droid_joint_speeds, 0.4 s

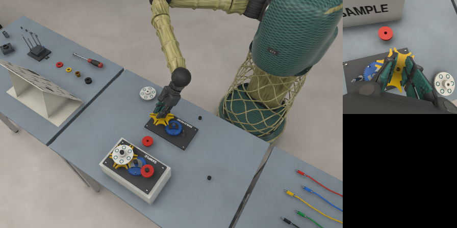R joints 104 46 72 105 68 76 86, 838 -233 110, 44 -17 -88, -38 -92 -1, 21. Torso joints 563. Camera 1325 259 1173, -41 -35 -84, -65 76 0

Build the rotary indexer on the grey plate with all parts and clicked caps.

[-0.05, -0.01, -0.04, 0.00, -0.06, -0.06, 0.04, 1.00, 0.000]
